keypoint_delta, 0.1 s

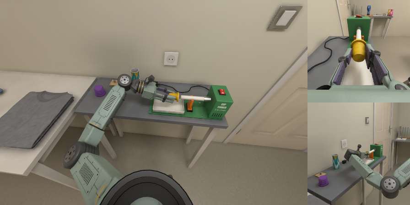R 90 436 466, 96 27 -11, -11 0 -99, 36. Base. Head -8 46. Camera 523, 0 72 69, 100 0 0

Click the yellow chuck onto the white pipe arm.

R503501499496499465504499536 B500500500
